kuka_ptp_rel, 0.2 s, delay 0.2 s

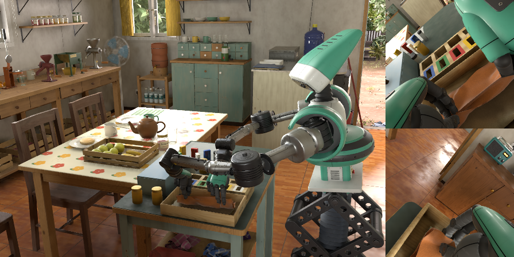R joints 80 -4 -88 78 80 -54 -14, 379 254 866, 1 -1 -100, -5 100 -1, 0, tips 19 41 123, 27 52 125, 6 45 125, -11 43 56, -22 42 51. L joints 77 55 -76 76 116 -73 -76, 530 258 866, -1 0 -100, -3 100 0, 0, tips 18 -41 123, 22 -56 124, 7 -51 125, -10 -43 56, -22 -42 51. Torso joints 240. Base. Camera -79 1595 1594, 38 -88 -29, -92 -39 -2

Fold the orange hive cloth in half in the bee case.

R: PTP_REL {A1 -0.96, A2 -1.36, A3 -0.46, A4 -2.05, A5 -0.39, A6 0.72, A7 -0.74}
L: PTP_REL {A1 -0.97, A2 -0.09, A3 0.12, A4 -1.19, A5 0.15, A6 0.17, A7 -1.54}
